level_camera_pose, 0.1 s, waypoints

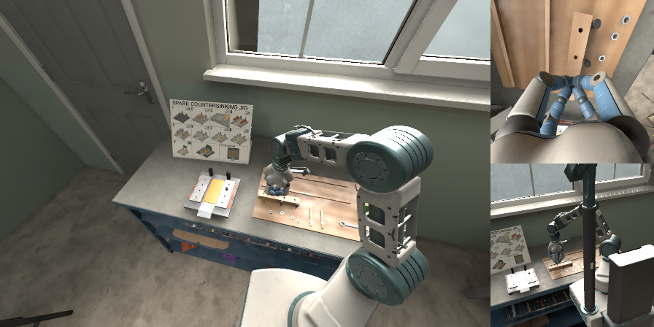R 126 650 432, 0 100 0, -77 0 -64, 7, tips 0 -12 157, 13 0 157, 0 13 157, -13 0 157. Base. Camera 728, 0 74 67, 100 0 0
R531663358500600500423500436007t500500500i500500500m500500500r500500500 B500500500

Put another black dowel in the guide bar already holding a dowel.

R528658358501600500423501436000t500511495i483500490m500482490r518500489
